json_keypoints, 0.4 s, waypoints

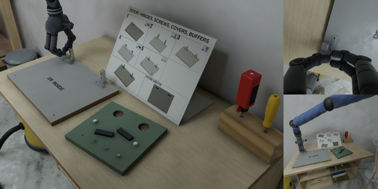R 902 131 52, 1 -1 -100, -96 27 -1, 0, tips 0 -12 158, 15 10 160, -15 8 159. Base. Camera -70 -588 662, 76 28 -59, 33 -94 -1
{"arm": {"points": [901.0, 131.7, 171.6, 911.5, 128.3, 51.7, 892.3, 133.6, 51.5], "thumb": [0.0, -11.6, 158.1], "index": [15.2, 9.8, 159.7], "middle": [-15.2, 8.4, 159.4]}, "base": [0.0, 0.0, 0.000]}

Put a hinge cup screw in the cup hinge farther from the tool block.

{"arm": {"points": [901.5, 130.9, 152.0, 912.1, 127.8, 32.1, 892.9, 133.1, 31.9], "thumb": [0.0, -10.9, 157.7], "index": [15.2, 8.7, 159.2], "middle": [-15.2, 7.9, 159.3]}, "base": [-0.3, 0.4, 0.000]}
